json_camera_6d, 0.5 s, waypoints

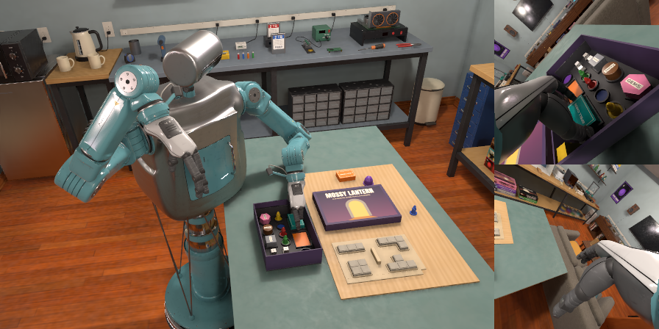R -129 29 841, 6 83 56, 66 39 -65, 96, tips 15 -12 123, 21 106 124, 4 106 125. L 169 192 1375, 7 83 55, -12 -54 83, 41, tips 16 -9 124, 15 -84 125, 6 -45 63. Base. Camera 958, -6 -83 -56
{"right": {"position": [-0.129, 0.029, 0.841], "rotation": [0.751, -0.405, 0.521, 0.657, 0.386, -0.647], "gripper": 0.096, "thumb": [0.015, -0.012, 0.123], "index": [0.021, 0.106, 0.124], "middle": [0.004, 0.106, 0.125]}, "left": {"position": [0.169, 0.192, 1.375], "rotation": [-0.990, 0.127, -0.065, -0.124, -0.538, 0.834], "gripper": 0.041, "thumb": [0.016, -0.009, 0.124], "index": [0.015, -0.084, 0.125], "middle": [0.006, -0.045, 0.063]}, "base": [0.000, 0.000, 0.000]}

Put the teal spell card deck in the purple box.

{"right": {"position": [-0.129, 0.029, 0.841], "rotation": [0.751, -0.405, 0.521, 0.657, 0.386, -0.647], "gripper": 0.096, "thumb": [0.015, -0.012, 0.123], "index": [0.021, 0.106, 0.124], "middle": [0.004, 0.106, 0.125]}, "left": {"position": [0.168, 0.192, 1.375], "rotation": [-0.990, 0.130, -0.062, -0.123, -0.534, 0.836], "gripper": 0.050, "thumb": [0.015, -0.002, 0.124], "index": [0.015, -0.091, 0.125], "middle": [0.006, -0.045, 0.063]}, "base": [0.000, 0.000, 0.000]}
